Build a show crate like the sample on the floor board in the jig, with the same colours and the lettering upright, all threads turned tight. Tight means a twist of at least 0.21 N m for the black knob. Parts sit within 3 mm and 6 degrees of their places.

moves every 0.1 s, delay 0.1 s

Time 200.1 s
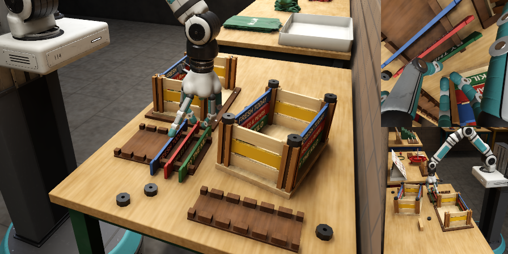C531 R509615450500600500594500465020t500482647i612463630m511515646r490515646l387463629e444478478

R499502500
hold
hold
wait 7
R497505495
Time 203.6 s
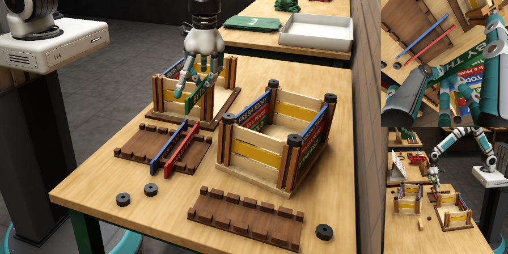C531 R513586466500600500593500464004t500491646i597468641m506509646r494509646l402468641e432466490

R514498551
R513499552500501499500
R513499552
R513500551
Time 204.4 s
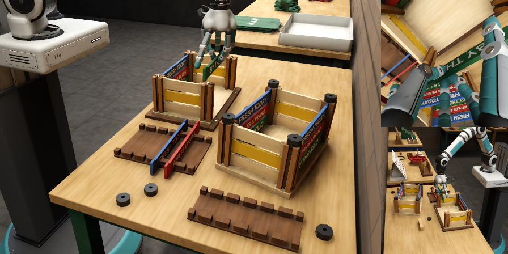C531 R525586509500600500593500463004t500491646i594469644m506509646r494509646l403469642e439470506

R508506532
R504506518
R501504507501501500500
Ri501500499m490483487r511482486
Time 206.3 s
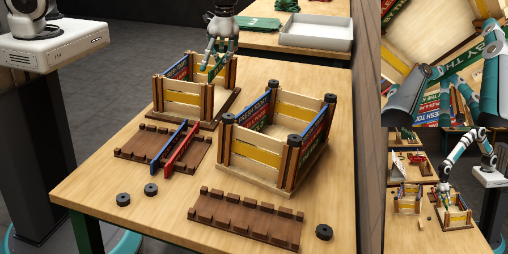C531 R528595522500600503593501462004t500491646i592470644m506509646r494509646l403469642e444474510

R499503499
R499503500499500500500
R499503500498500500500
R499504501498500501500
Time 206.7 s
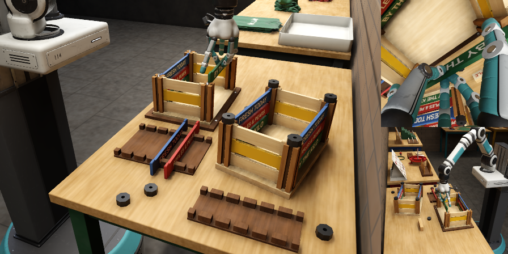C531 R528597522500600501593501462004t500491646i592470644m506509646r494509646l403469642e445475510

hold
hold
R499498499
hold
R499500499
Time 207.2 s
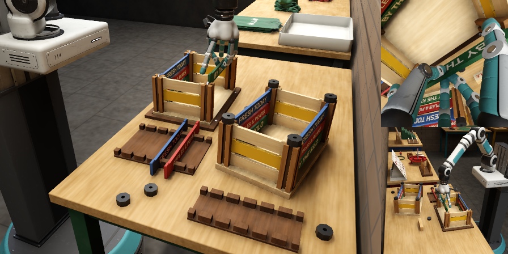C531 R528598522499600500593501462004t500491646i592470644m506509646r494509646l403469642e446476511

R499503500
R499508500t499521485i498500500m491482487r510481486
R499517500
R498524499
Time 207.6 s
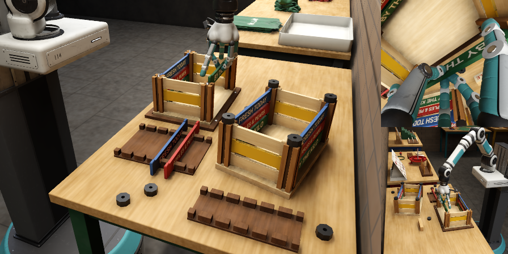C531 R528602522499600500593501462004t500491646i590470644m506509646r494509646l403469642e448478511

R498527499t499521485i499501501
R499528500
R499527500
R498527499
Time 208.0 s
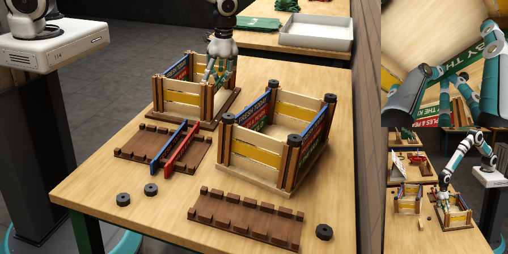C531 R528615522499600500593501462004t500491646i590471645m506509646r494509646l403469642e454484512

R498527499
R499525499
R499517500
R499508500
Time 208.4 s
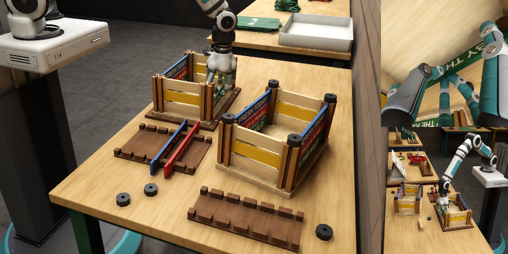C531 R528625522499600500593501462004t500491646i589471645m506509646r494509646l403469642e458489512

hold
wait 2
R499499499t499517490m493487491r508486490
Rt500506497m498495497r503495497
Rt500499500m500501500r500501500
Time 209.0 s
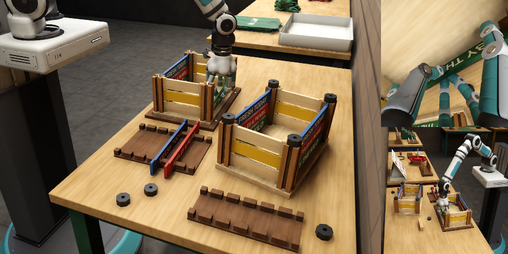C531 R528626522499600500593501462005t500490647i589471645m507509646r494509646l403469642e458490512

hold
Rt500500499m500501500r499501500
Rt500500499m501500499
Rt500498499m502502499r498502499
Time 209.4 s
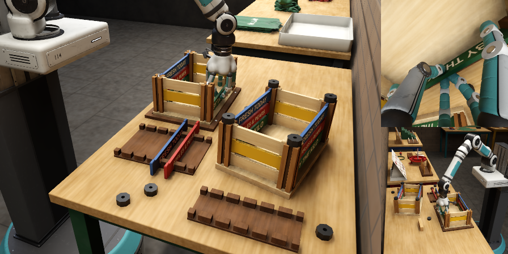C531 R528626522499600500593501462009t500488647i589471645m508511646r493511647l403469642e458490512

Rt500493500i508497496m503504500r497504500l495498496
Rt500492500i513495492m504506501r496505500l491497493
Rt500495500i516494489m502503501r498503501l490497493
Rt500499500i515495489l489496491
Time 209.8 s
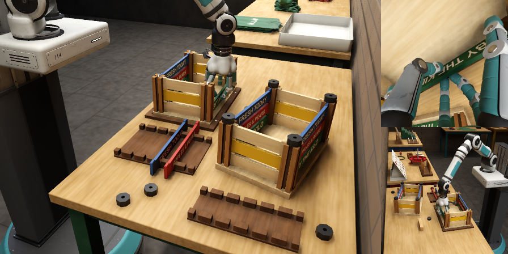C531 R528626522499600500593501462021t500481646i600467639m511515646r490515646l397466637e459490512

Ri512496491l491497493
hold
Ri504499497
Rl496499496
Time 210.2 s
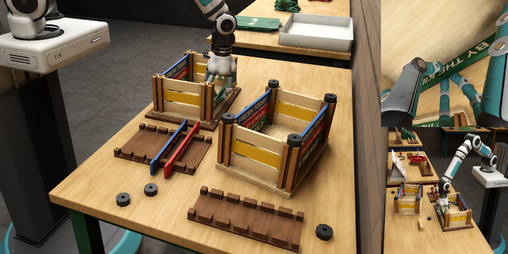C531 R528626522499600500593501462020t500482646i612464630m511515646r490515647l390464632e458490512

R499497500
R499490499
R498480499l497499497
R498465499l497499497
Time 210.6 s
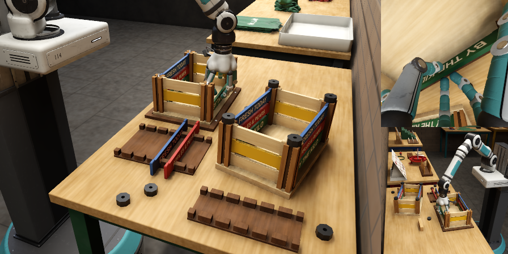C531 R528620522499600500593501462020t500482646i612463630m511515646r490515647l390464632e457487512

R499453500
R498447498l497499497
R496449494
R489463477500499500500
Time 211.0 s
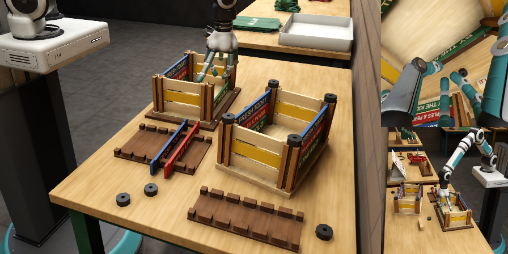C531 R528601521499600500593501462020t500482646i612463630m511515646r490515647l389464631e447476510

R483479461
R479489452
R478493451
R478496451
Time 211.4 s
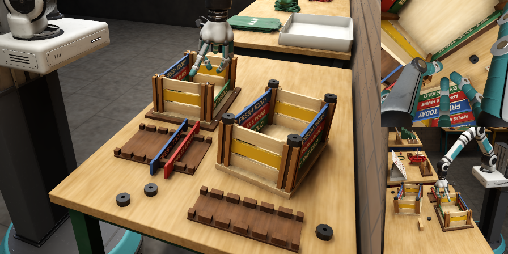C531 R520595502500600501593501463020t500482646i612463629m511515646r490515647l389464631e439470502

R478498451499499500500
R478499451
R478501451
R479505451
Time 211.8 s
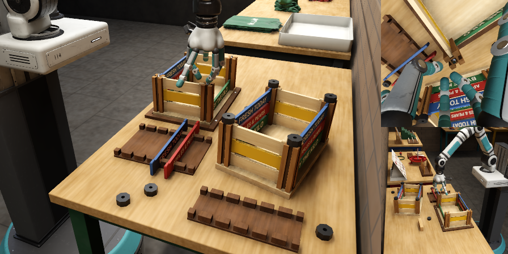C531 R511594480500600500593500464020t500482646i612463629m511515646r490515647l389464631e434467494

R478509452
R479516454
R481523458500499500500
R485531467
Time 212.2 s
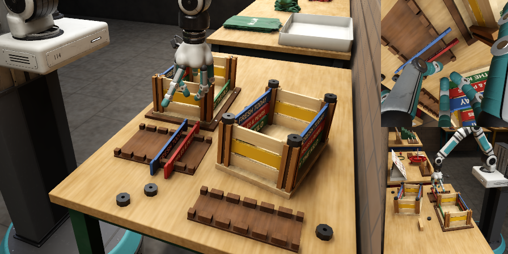C531 R503602460500600501594501465020t500482646i612463629m511515646r490515647l389464631e434468485

R489536477
R494530488499500499500
R497519495
R498508499
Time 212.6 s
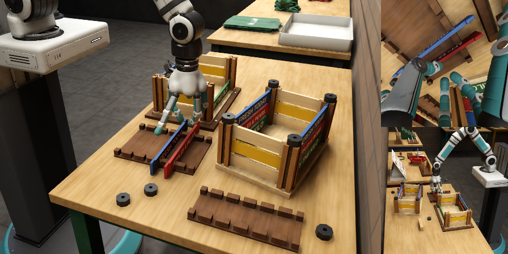C531 R500615454500600500594500465020t500482646i612463629m511515646r490515647l389464631e439474480

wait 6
R499499500
hold
hold
R497506496
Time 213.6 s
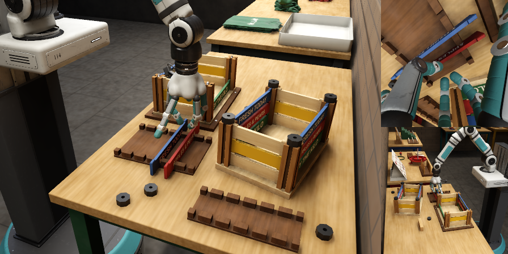C531 R500615454500600500594500465020t500482646i612463629m511515646r490515647l389464631e440474480

R496513491
R495518487
R494521486
R495521491
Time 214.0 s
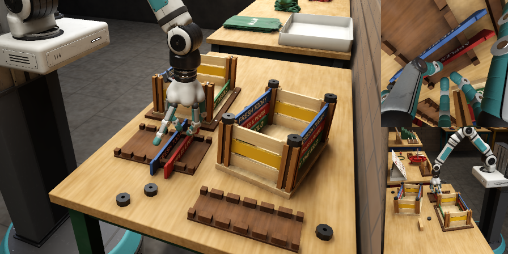C531 R498623449500600500594500465020t500482646i612463629m511515646r490515647l389464631e443478475

R497518496t500501500m499499500r501498500l498499498
R498513499t500504500m497496500r503495500
R499509500
R499505500t500504500m497496500r503495499l499500499
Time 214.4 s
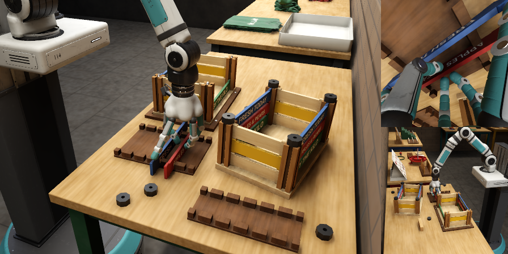C531 R498629448500600500594500465016t500484646i612463629m510513647r491513647l388463630e446482473

Rt500504500m497496500r503495499
Rt500504500m497496500r503496500
R499501500t500505500m497496500r503496500
R499499500t500499500m496495500r500500499
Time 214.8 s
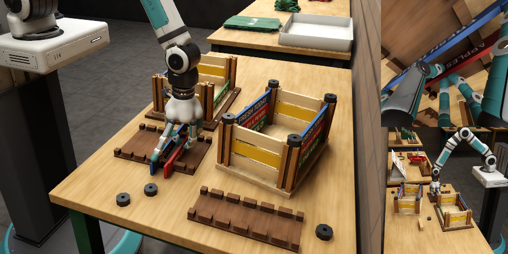C531 R498630448500600500594500465008t500488647i614463628m507510647r493509648l387463629e446483473

R499491500t500504497m497496497r503496497
R498480500t500513492i496501503m492490492r508489492l502501502
R498463500t500522486i494502505m488485486r513483487l505501504
R499450500t500524484i494502505m487483485r514482485l507502506
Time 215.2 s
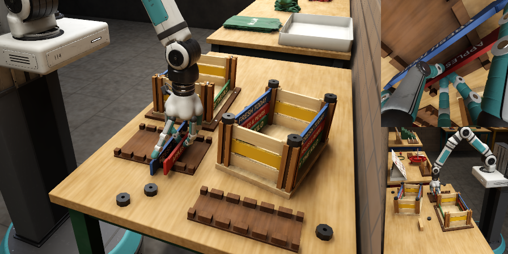C531 R498621448500600500594500465004t500489646i610464632m506507647r494507647l391465632e442477476

R500444502i494502505l507502506
R501445505t500522485i494502505l505502504
R504447511i494502505
R508451519i494502504m488484486l503501502
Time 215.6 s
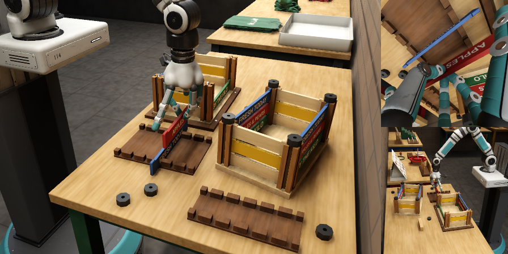C531 R498600450501600500594499465004t500489646i604466636m506507647r494507646l398467638e430466483

R512462531i494502504
R516475542500501501500i493502504
R520487548i493502504l502501501
R521495550i493502504m488484487l503501502
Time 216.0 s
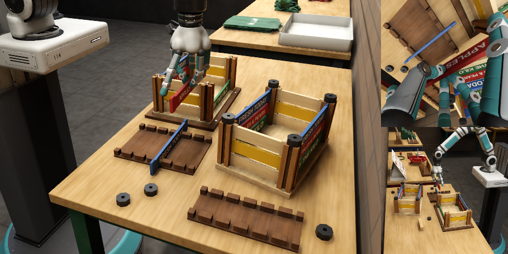C531 R505586465500600499593500464004t500489646i597468641m506507646r494507646l400468640e427463491

R520500550
R520499550i496502502l504501502
R520499550
R520500550501501499500
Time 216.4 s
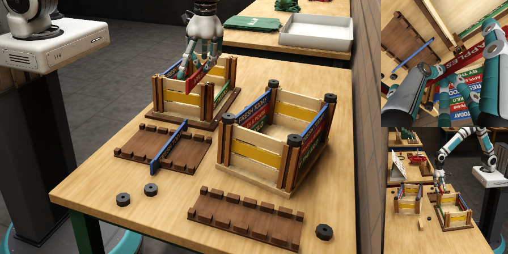C531 R514585487499600499593500464004t500489646i591471644m506507647r494507646l404469642e432465499

R520501550i499500500r514482485l503501501
R520501550
R520502548i499500500m488485487l504501502
R518504543
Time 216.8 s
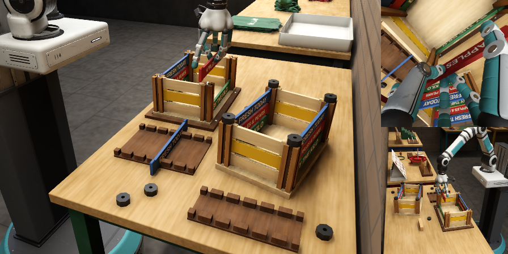C531 R523586510500600499593500463003t500489646i589471645m506507647r494507646l408470644e438469507

R512506531501500500500
R506506518
R502504507
hold
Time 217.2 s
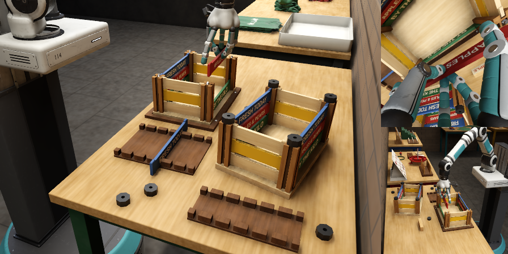C531 R528589522499600500593501463003t500489646i589471645m506507647r494507646l410470645e443473510

hold
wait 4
Rm488486488r514481484l501501500
hold
R498501500
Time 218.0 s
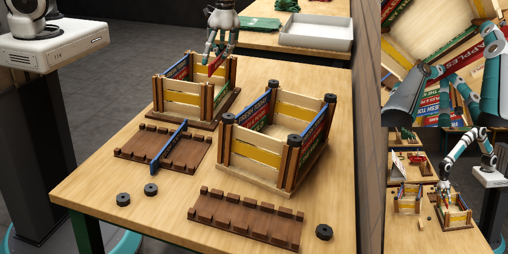C531 R529589522500600500593500463003t500489646i589471645m506507647r494507646l411471645e442473510

R499506500501500499500
R499509500502500499500
R499508499
R499505499
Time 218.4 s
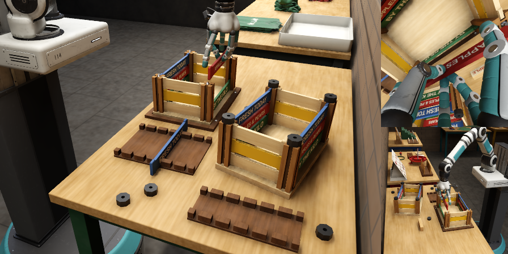C531 R529592522500600502593500463003t500489646i589471645m506507647r494507646l411471645e444474510

R498504499
R498503499
R498502499
R498502499
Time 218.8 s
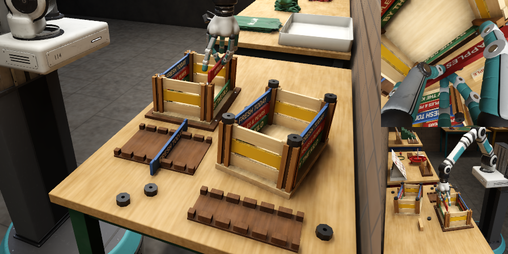C531 R529595522500600502593500463003t500489646i589471645m506507647r494507646l411471645e444474510

R499502499
R499503500499500500500t501522484m489487489r514481483
R499504500498500500500
R499504501498500500500
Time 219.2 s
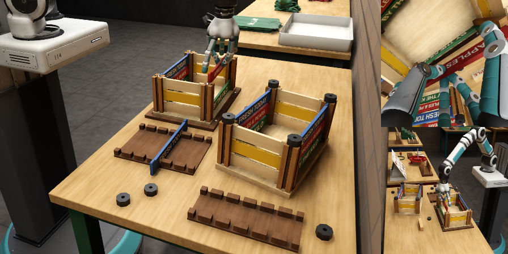C531 R529596522500600501593500463004t500489646i589471645m506508647r494507646l411471645e445475511

hold
hold
R499498499500500500500
hold
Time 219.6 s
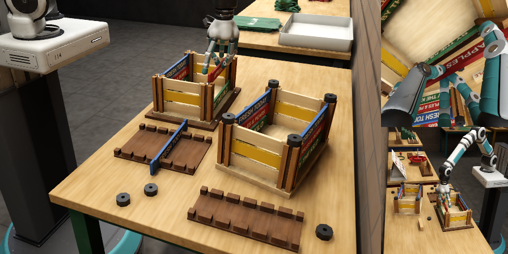C531 R529597522500600499593500463004t500490646i589471645m506508647r495507646l411471645e446475511

R499501499
R499505499
R498510499
R498516500
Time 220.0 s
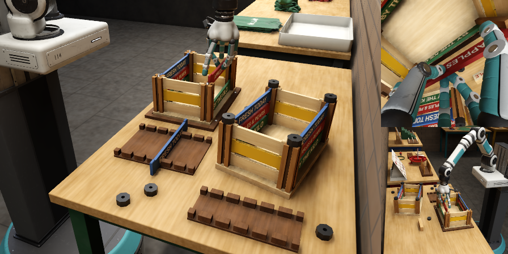C531 R529600522500600499593500463004t500490646i589471645m506508647r495507646l411471645e447477511

R498520500t501522485r515480483
R499521500
R499521499
R499521499
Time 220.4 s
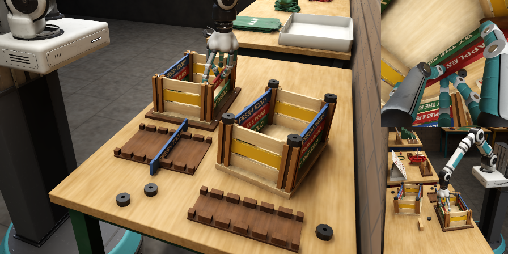C531 R529611522500600499593500463004t500490646i589471645m506508647r495507646l411471645e451481512

R498517499
R499510500
R499504500t501522485m489487490r515480482
Rt501522485
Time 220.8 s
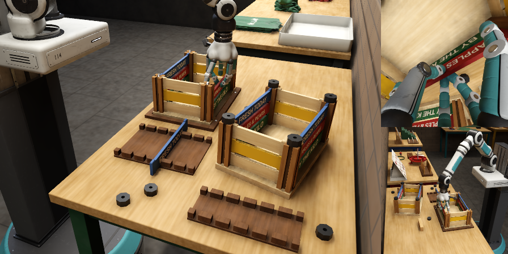C531 R529615522500600499593500463004t500490646i589471645m506508647r495507646l411471645e454484512

R499499499t501522485
Rt501522485
Rt501522485r515479482
Rt501513493m494493495r509488491
Rt500501499m499499499r501499499
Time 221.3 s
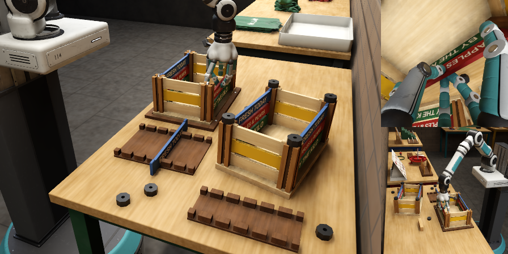C531 R529615522500600499593500463004t500489646i589471645m506508647r495508646l411471645e454484512

Rt500499500m500501500r500501500
Rm500501500r500501500
Rt500500499m500501499r500500499
Rt500500499m500501499r500500499
Rt500496499i502499499m502503499r498503499l498499499
Rt500493500i511496494m503505500r496505500l489496494
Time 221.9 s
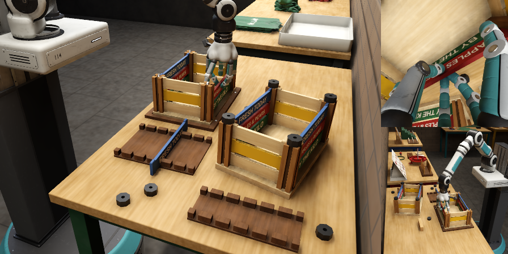C531 R529615522500600499593500463009t500487646i589471645m508510647r493510647l411471645e454484512

Rt500493500i513496493l484495491
Rt500497500i516495490
Rt500501500i512496492l488496491
Ri510497492l490497492
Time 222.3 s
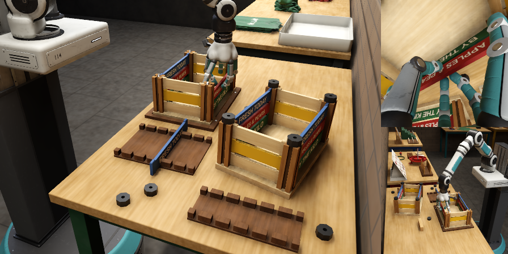C531 R529615522500600499593500463020t500481646i605466636m511515647r490514647l395466636e454484512

Rt500501501i508497494
Rl495498496
hold
R498495500
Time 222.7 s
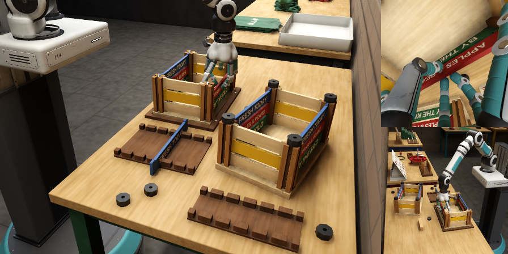C531 R529615522500600499593500463020t500482647i612463630m511515647r489515647l388464630e454484512

R498486500
R498473499
R498459498
R493456489
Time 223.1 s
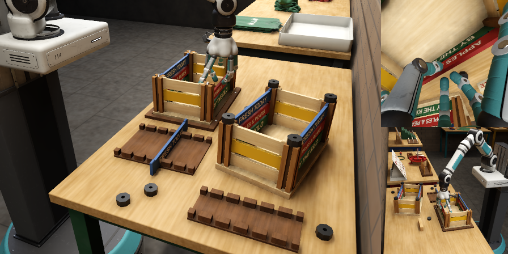C531 R529607522500600499593500463020t500482647i612463629m511515647r489515647l387463629e449478511

R482468472
R475482459
R472490454500499500500
R471495454
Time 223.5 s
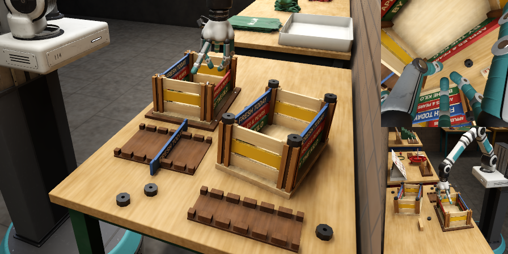C531 R521595509501600500593499463020t500482647i612463629m511515647r489515647l387463629e438469504

R471497454
R471498453
R471500453
R471503453
